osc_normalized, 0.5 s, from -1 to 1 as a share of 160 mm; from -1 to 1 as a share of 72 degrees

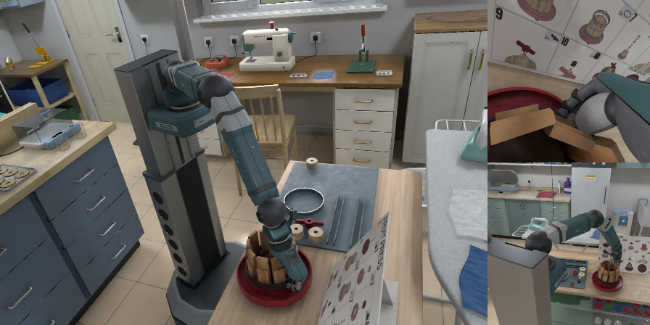R 629 -260 851, -32 6 -95, 90 -31 -32, 0, tips 14 41 124, 24 53 125, 6 54 125. Base. Camera 1039 -833 1699, -57 63 -53, 79 59 -14

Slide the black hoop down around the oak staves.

[0.000, 0.003, -0.010, 0.000, 0.000, 0.000, 1.00, -0.001, -0.075, 0.032, 0.009, 0.027, 0.016, 0.002, 0.036, 0.018, 0.000, 0.000, 0.000]
